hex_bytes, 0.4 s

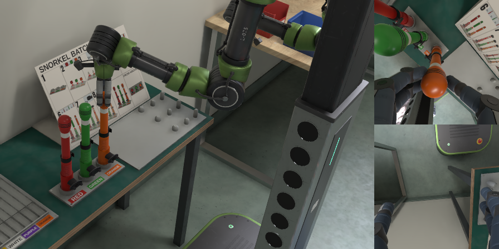R 297 1037 1737, 0 100 -1, -60 0 -80, 126, tips 0 -75 146, 12 74 147, -12 74 147. L -148 949 1307, 0 100 -1, -8 1 100, 25, tips 0 20 144, 12 -22 146, -12 -22 146. Base. Camera 1984, 6 62 79, 99 -10 0

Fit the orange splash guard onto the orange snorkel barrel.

80C7F77FE8008008000008008008008008008008008008007F4803832800800800EB38007FC7F3800800800800800800800800800
